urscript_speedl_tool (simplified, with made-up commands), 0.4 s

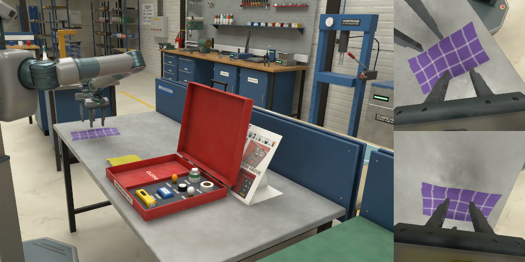R -582 613 1984, -12 97 21, -89 0 -46, 55. L -662 613 2078, 6 97 -23, -99 4 -10, 55. Base. Camera 1513, 1 31 95, 100 -2 0

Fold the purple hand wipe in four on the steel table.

right: speedl(in_tool([0.000, 0.000, 0.000, 0.00, 0.00, 0.00]), a=5)
right: rq_move(145)
left: speedl(in_tool([-0.006, -0.047, 0.000, 0.10, 0.10, -0.63]), a=5)
left: rq_move(145)
set_base([0.000, 0.000, 0.000])
